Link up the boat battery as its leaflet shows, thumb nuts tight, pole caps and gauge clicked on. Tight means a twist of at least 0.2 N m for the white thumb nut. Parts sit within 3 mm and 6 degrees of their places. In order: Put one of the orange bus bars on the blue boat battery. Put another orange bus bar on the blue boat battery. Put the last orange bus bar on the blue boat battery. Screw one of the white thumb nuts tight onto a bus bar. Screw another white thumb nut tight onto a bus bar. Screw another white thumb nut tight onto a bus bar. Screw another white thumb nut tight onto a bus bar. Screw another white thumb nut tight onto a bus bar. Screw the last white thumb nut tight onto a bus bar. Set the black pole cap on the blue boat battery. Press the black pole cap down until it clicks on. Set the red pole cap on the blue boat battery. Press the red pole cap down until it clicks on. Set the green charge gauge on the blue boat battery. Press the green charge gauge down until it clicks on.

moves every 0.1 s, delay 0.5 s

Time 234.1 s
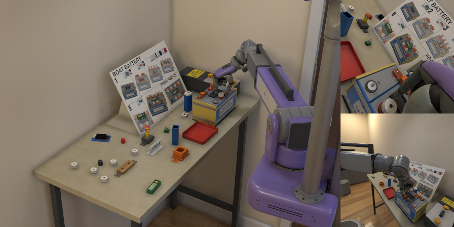C530 R560776772500600501401500490013t515526622i515569623m507537587r492532578l482532571e590726753

R501500499499492500500t500506497i501494499m500499497r500499496l501500497
R501500499499499500500m500498496l501499496
R500500499499520500500i501493499m500498496r500499496
R500500500500544500500m500498496r500499496l501499496
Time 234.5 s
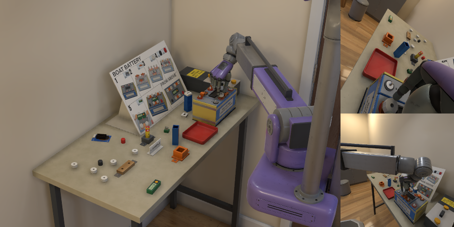C530 R560777772500600501434501425006t515530622i515565622m507537587r492532578l482532571e580726770

R501500499500556500500t501505499m500499496r500499496
R501500499500558500500m500499496r500499496
R500500500501559501500r500500497l501500499
R500500500501559501500t502505499
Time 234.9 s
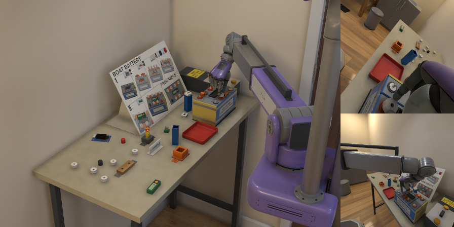C530 R560777772500600500430500428004t515531621i516565622m507535583r492531575l482531567e581727770

R500500499501560501500
R500500499501559500500
R500500500502557500500
R500499500502556500500t503506499i501494499
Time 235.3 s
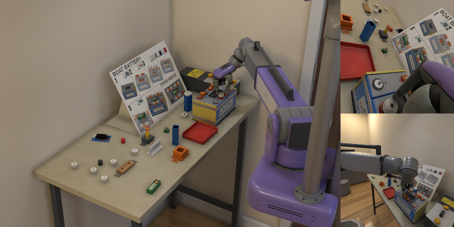C530 R560777772500600499400500505003t514531621i516564622m507534579r492530571l483531564e591727750

R500499500502554500500
R499500500501554500500t503507499i501493499
R499500500501555500500t502508498
R499501500501556499500
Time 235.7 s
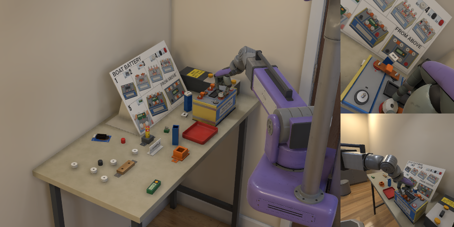C530 R560777772500600500440500580003t514531621i516564622m507533578r492530571l483531563e585727728

R499501500500558499500t503508498m500500499r499500498l501500500
R499501500500560499500i500495499m500500498l501500499
R499501500500560499500r500500497
R499501501499558499500t504507498m500499497r500500496l501500498
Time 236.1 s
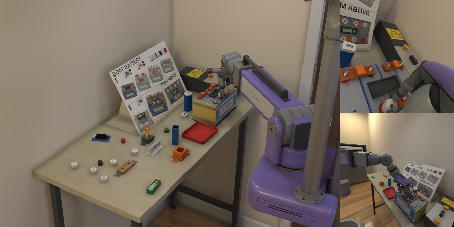C530 R560777772499600500516500599002t514531622i516562622m507533578r492530571l483531563e569727720

R499501501499558500500t504506498i500497499
R499502501499559500500t501505499m500500499r500500498l501500500
R500501501499546500500t501503499i501497499m500500501r499500500l500500502
R500499501499521500500t500499500i500501500m500500505r499500503
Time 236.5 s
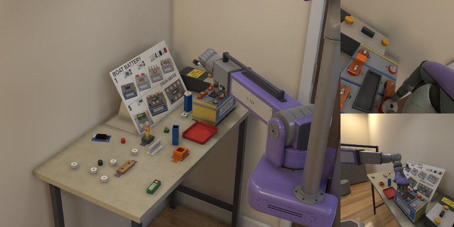C530 R560777772500600501586500551001t514532622i516562622m507533577r492530570l483531562e550727732

Rt502494501i500504501m500501507r499502505l500501508
R500499500t501493501i499505501m500501507r500502509
Rt501493501i499505501m500501505r500501507l500501505
Rt500497500m500501503l500502503
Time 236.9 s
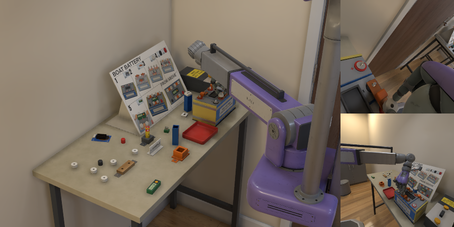C530 R560777772500600501596501474001t514533621i516564622m507533575r492530568l483531561e543726753

Ri500501500m499501503l500501503
R500499499500487500500m499501502
R500498498500465499500m500501502
R501497498500449499500m500502501
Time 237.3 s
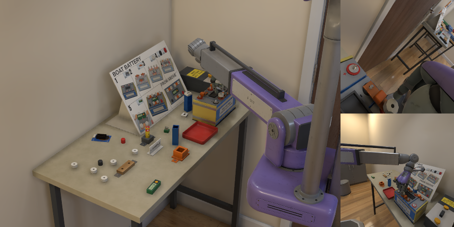C530 R560777772500600500595500469010t515527622i515569623m507534583r492531577l482531568e543726754

R501498498501444500500
R501499498501443500500
R501499499501443500500
R501498500502442500500
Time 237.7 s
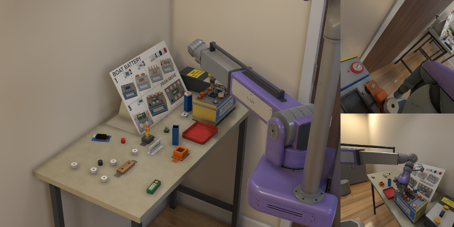C530 R560777772500600500600500493012t515526622i515569623m506535586r491531578l482532570e543726748

R501498500502443500500
R501499499501443501500
R500499500501444501500
R500498500502445501500
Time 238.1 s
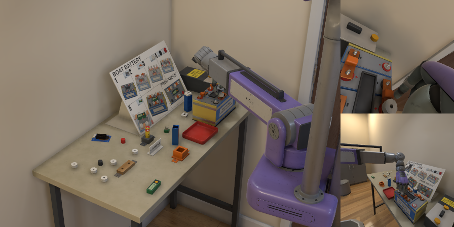C530 R560777772500600499571500571013t515526622i515570623m506537587r491531578l482532570e554726727

R501498500501446501500
R501499500500445501500
R501499500500443501500
R501499500500442502500
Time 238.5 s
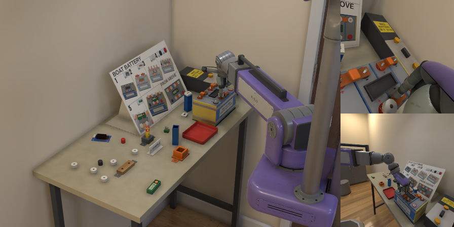C530 R560776772501600500493500600013t515526622i515570623m506537587r491531578l482532570e573726721

R500499500499442501500
R500500501499442501500
R500500501499442501500
R500500500499443500500t500503500i500497500
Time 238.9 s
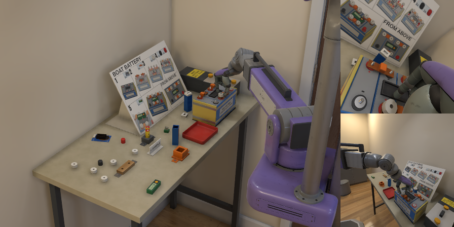C530 R560776772501600501422500563013t515526622i515570623m506537587r491531578l482532571e588726732

R500501499499442499500t500505500i500495500
R500501500499450499500t500505500i500495499
R499500500499469500500t500505500i501495499
R500499499499486500500t500502499i500497500
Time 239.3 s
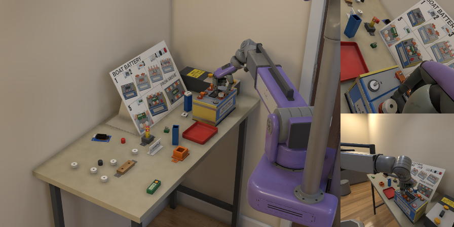C530 R560777772499600501402500482013t515526622i515570623m506537587r491531578l482532571e590726755

R501499499499494499500t500506498i501492499m500499497r500499497l501500498
R500500499499506499500i501493499m500498496r500499496l501499497
R500500500499530500500t501506498i501492499m500498496r500499496l501499496
R501500500500550500500t501507498m500498496r500499496l501499496
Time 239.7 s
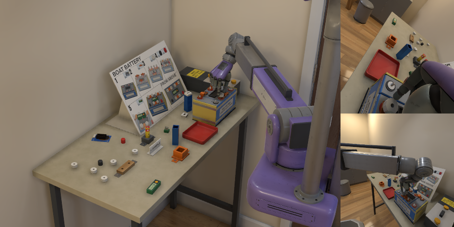C530 R560777772499600501436500424006t515530622i515566622m506537587r491531578l482532571e580727770

R501500499500559501500m500498496r500499496
R501501499501560501500m500499496r500499496l501500498
R501501500501560501500l501500498
R500500500501559500500
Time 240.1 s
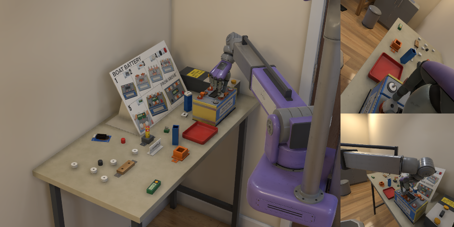C530 R560777772500600500426500433003t515531621i516563622m506535583r492530575l482531567e582727769

R500500499501559500500
R500500500501558501500t502507498r500500498
R500500500502557501500
R501500500502555500500
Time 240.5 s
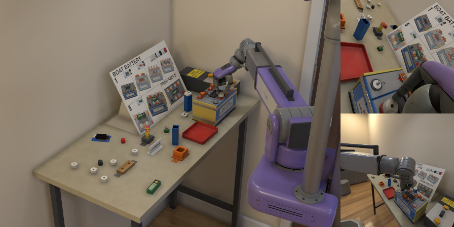C530 R560777772499600500401500514002t514532621i516563622m506534579r492529572l483531564e591727747

R500500499501555499500
R500500500501555499500m500500499r500500498
R500500500501556499500
R500501499500558499500t501507498i501493498
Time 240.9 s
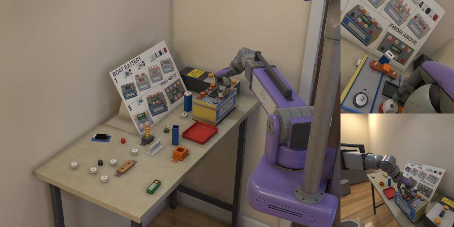C530 R560777772499600500446500584002t515532621i516562622m506534578r492529571l483531563e584727726

R499501499500559499500t501509498i501492498m501499498r500500497l501500499
R499501500500559499500t501509498i502490498m501499496l501500498
R500501500500559499500t501509498i501490498r500500496l501500497
R500502501499559499500t502508498i501492498m500500496r500500496
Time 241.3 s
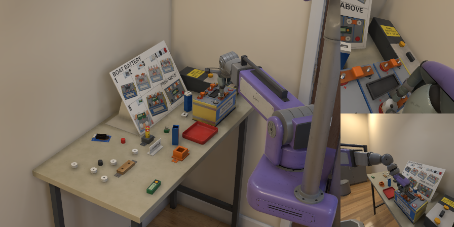C530 R560777772499600500524500597000t515533621i516562622m506534578r492529570l483531563e566727721

R500502501499559500500t502506499i500495499m500500497l501500498
R500502501499556500500t502504499i500497499r499500497l500500499
R500501501499536500500t502501499i500501500m500500502r499500500l500500502
R501500501499513499500t502494501i499507501m499502508r499501507l500501506
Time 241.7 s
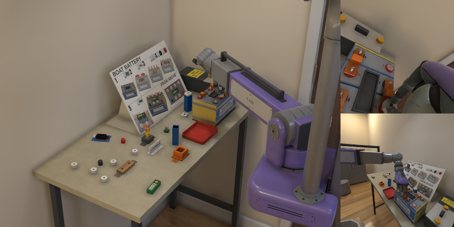C530 R560777772500600501590500544000t514537620i517557621m507533574r492529568l483531560e548726733

Rt503489502i499511502m499502509r500501506l500501508
Rt502488502i499512502m499503509r500500506
Rt501489502i499509501m500502507r500500505
Rt500495500i499503500m500502506r499501503l500501502
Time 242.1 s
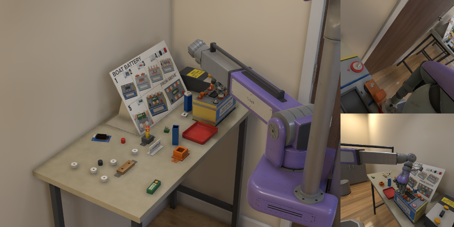C530 R560777772499600500596501471000t513537620i516557621m507533572r492529566l483530558e543726753

Rt500499500m500501504r499501503l500501502
R500498499501484500500r500502503l500501505
R500497499500462500500t500501500r500501502
R500497498500450500500
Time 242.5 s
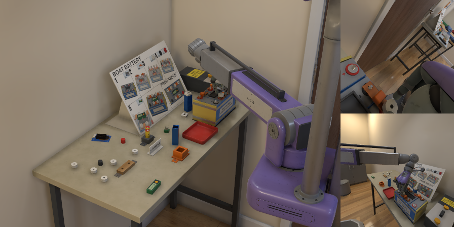C530 R560777772500600500595500469012t515526622i515569623m506536583r492529574l482531566e543727754

R500498499501447500500
R501499499501446500500
R501499499501446500500
R501499499502446500500
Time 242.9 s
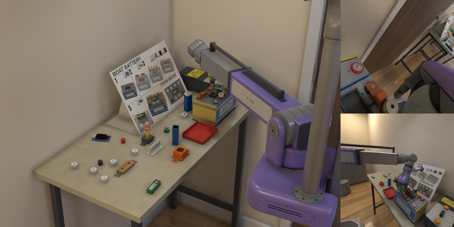C530 R560777772500600499600500496014t515525622i515569623m506537587r491531578l482532570e543726747

R501499499502446500500
R501499500501446500500
R501498500501446501500
R501498500501446501500
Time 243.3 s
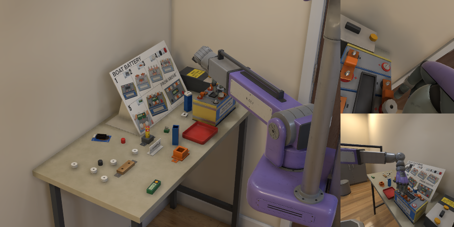C530 R560777772500600499574500568013t515525622i515569623m506537587r491531579l482532570e553726728

R501499500501446501500
R500499500501445501500
R501499500500446501500
R501500500500446501500
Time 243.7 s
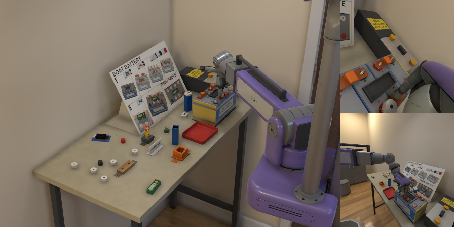C530 R560777772501600500501500600013t515525622i515569623m506537587r491531579l482532570e571726720

R500501500499447501500
R500504500499461501500
R500507500499483501500t500501500
R500506499t500505500i501497500
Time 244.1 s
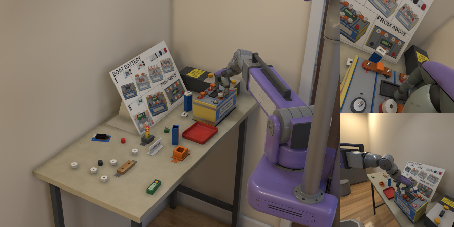C530 R560777772501600501429500570013t515525622i515569623m506537587r491531579l482532570e586726730

Ri501496500
R500499499500500500500t500505500i501496500
Rt500505500i500495500
Rt500502499i500498500
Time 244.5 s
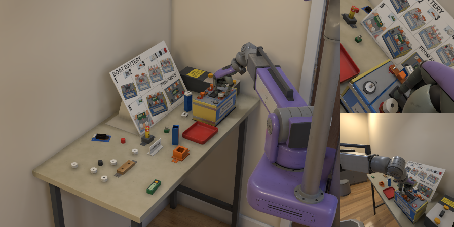C530 R560779772500600500403500524013t515525622i515569623m506537587r491531579l482532570e591728744

R500500500t501517494i502482496m500499497r500499497l501500498
Rt503530486i505469489m500498496r500499496l501499496
Rt505535482i507464485m500498496
R500499499500512500500t504532484i506467487m500498496r500499496l501499496
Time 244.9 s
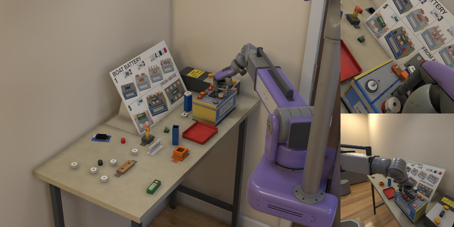C530 R560779772500600500403500524006t515530622i515565623m506536586r491531578l482532570e591728744

R500499499500528500500t503531485i505468487m500498496r500499496l502500496
R500499499500537500500t504530487i505470489m501499496r500499496
R500499500500540500500t506526489i504474491m501499496r500499496l501500496
R501499500501531500500t508523491i503477493m500499496r500499496l500499496
R501499500501517500500t509520492i502481494m500499496r500499496l500499496
R500499500500509500500t508517494i500483495m500499496r500499496l500500497
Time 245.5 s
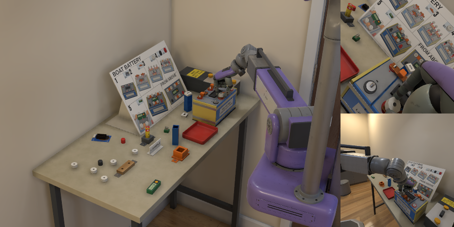C530 R560779772500600500409500542003t513531622i516563622m506534581r492530574l483531564e590728739

R500499500500508500500t508515495i498486496m500499496r500499496
R501499500501508499500t509517494i500485496m500500496r500500496l500501499
R501499500500508499500t510526489i504476493
R501499500500508500500t510534483i505468487
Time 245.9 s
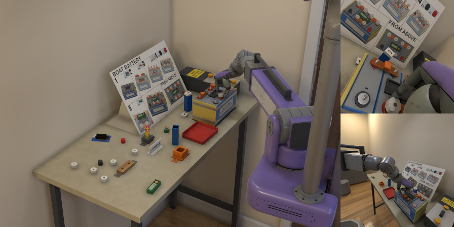C530 R560779772499600500436500577002t511532622i519563623m507533576r492529569l484530559e586728728

R500499500500508500500t510532485i504469488m500500499r500501497
R500499499500508500500t510528488i501474491m500500499
R501499499500508500500t511524490i501479493
R501499499500508500500t511521492i502484496m500500499
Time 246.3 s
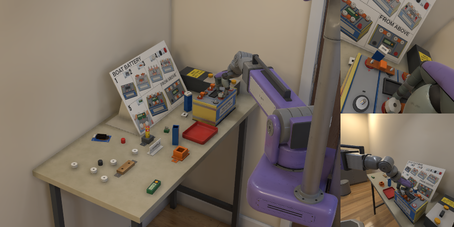C530 R560779772500600500445500584002t512531622i517564623m507532572r492528566l483531557e584728726

R501499499500508500500t511517494i502488497
R501499499500508500500t510515495i500489497
R501499499500508500500t509514496i500490498
R501499500500508500500t510517494i501485496
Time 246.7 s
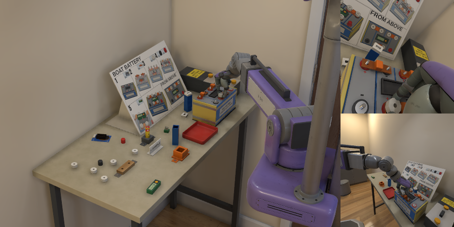C530 R560779772500600500456500590003t512530622i516563622m507532571r492529564l483531557e581728724

R501499500500508499500t511526489i503476492m500500501r500500499l501500502
R500499500501508499500t512531485i505471489l501500501
R501499499501508500500t512532485i505471490
R501499499500506500500t513537480i507466486
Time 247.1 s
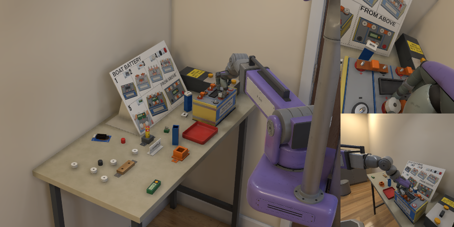C530 R560779772499600500466500594003t512531622i516564623m507532570r492529564l483531557e580728723

Rt513538479i507464485m500500499
Rt513535482i505466486
R501499500500501500500t513530486i504472490r500500498
Rt513524490i503479494
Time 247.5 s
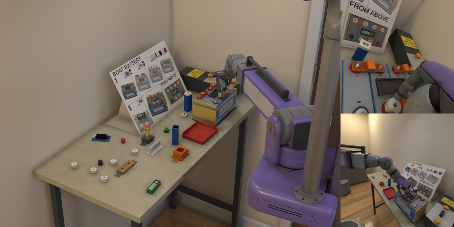C530 R560779772500600500477500597002t512531622i516563622m507532571r492529565l483531557e577728721

Rt506511497i500490498r500500499l500499500
Rt499500500i499500500r500500501l500500501
Rt499500500i499501500r500500501l500500501
Rt500500499i499501500r499500500l500501500
Rt501500499i499501500r500500499
Rt501499499i499501500
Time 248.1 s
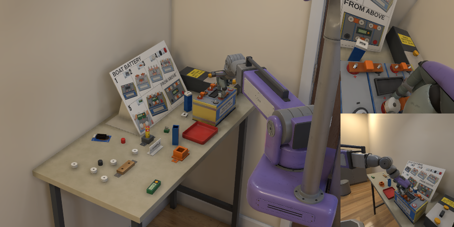C530 R560779772500600500479500598003t513531622i518563623m507532570r492529564l483531557e577728721

Rt502494500i499505500m500500503r500500502l500500502
Rt503493500i499508500r500500503l500499506
Rt503496500m500502510r499501509l500499508
Rt502500500i498506500m500501506l500500506
R500496499i499499500m499503510r499501506l500500506
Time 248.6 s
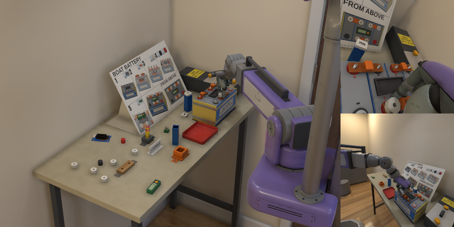C530 R560779772500600500479500598006t511528622i516566623m507532570r492529565l483532556e577728721

R500490499i500497500m499502507r500502504l500500505
R500487499m499502507r500501503l500500504
R500487500m500501503r500501503
R500491500i500499500m500501502l500501502
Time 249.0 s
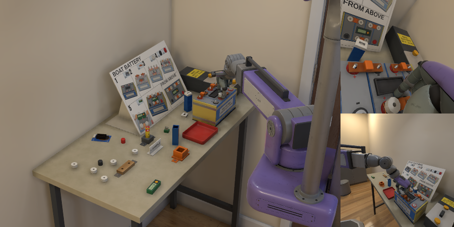C530 R560779772500600500479500598016t514523622i515574623m507534578r492529573l482531564e577728721

hold
Rl500502502
hold
R500499499t501499500i500501500l500501501
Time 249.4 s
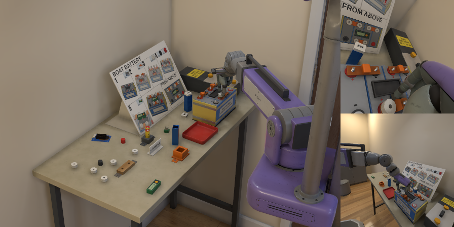C530 R560775772500600500479500598015t515524622i515571623m506536586r492531577l482531568e577724721

R496493497
R491484493
R480483484500497500500
R468489474500494500500
R459497466500490500500
R454503463500487500500
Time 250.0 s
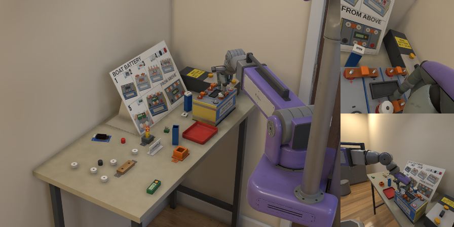C530 R560773772500600500479500598015t515524622i515571623m506536586r491531579l482533570e576723721

R453508463500484501500
R453510462499482501500
R454511462499481500500
R453512462500480501500
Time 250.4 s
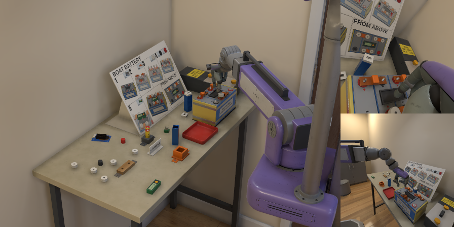C530 R549768763500600500473500596016t515523622i515571623m506536586r491531579l482532570e568719712

R454512463500479501500
R454511463499477501500
R454512463499476501500
R455512464499477501500
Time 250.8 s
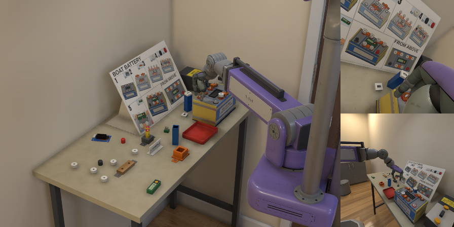C530 R529771747501600500451500587016t515523622i515571623m506536586r491531579l482532570e556723701

R454511464499476501500
R454511464499476501500
R454512464499476501500
R455512464499477501500
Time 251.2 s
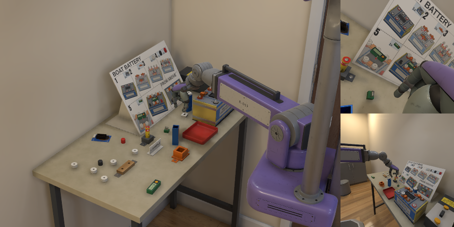C530 R509777731501600501426500567016t515523622i515571623m506536586r491531579l482532570e545727694

R455511464500477501500
R454511463500478501500
R453512463499479501500
R454512464499480500500
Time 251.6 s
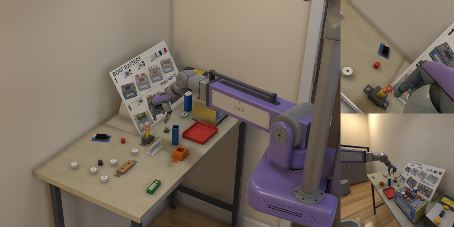C530 R488782715500600500407500537016t515523622i515571623m506536586r491531579l482532570e531731690

R453512463499481500500
R453512462499483501500
R457510466499486501500
R461509470499489501500
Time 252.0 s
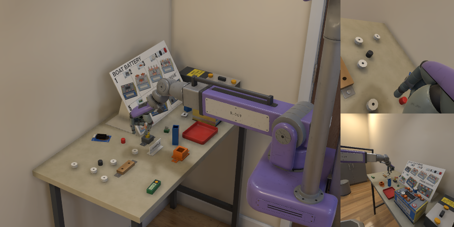C530 R468787699500600501400500504016t515523622i515571623m506536586r491531579l482532570e514735686

R469507476500493501500
R477506481500495501500
R485503488
R491502493
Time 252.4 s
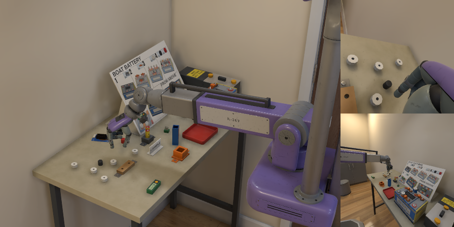C530 R448792683501600500403501478016t515523622i515571623m506536586r491531579l482532570e493740680

R496501496
hold
hold
hold
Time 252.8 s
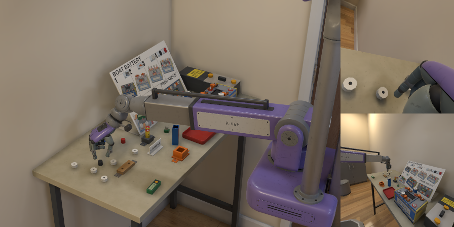C530 R435796673500600501405501467016t515523622i515571623m506536586r491531579l482532570e482742675

hold
hold
R502498501
R502498502
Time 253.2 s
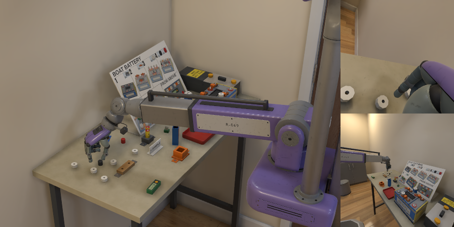C530 R433796672500600500405500468016t515523622i515571623m506536586r491531579l482532570e481743674

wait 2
R497502496500507500500
R493506492500515500500
R492511492500515500500
R493515494500513501500
R497517497
